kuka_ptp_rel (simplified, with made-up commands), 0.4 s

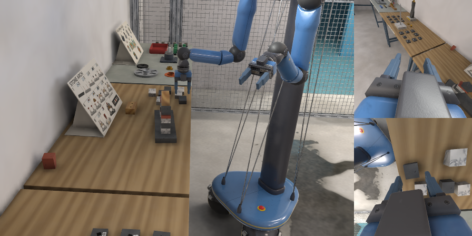R joints 13 -2 101 0 -99 -79, 417 -295 72, 0 0 -100, 91 -41 0, 62. L joints 22 -8 136 0 -60 0, 511 391 366, 86 35 -37, 38 -93 0, 62. Torso joints 832. Base. Camera 1339 1346 796, -43 -79 -43, -88 46 3

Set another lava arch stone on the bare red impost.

R: PTP_REL {A1 -0.15, A2 -0.47, A3 -5.10, A4 -0.01, A5 5.55, A6 0.12}
L: PTP_REL {A1 -0.02, A2 0.05, A3 -0.07, A4 -0.03, A5 0.00, A6 0.02}
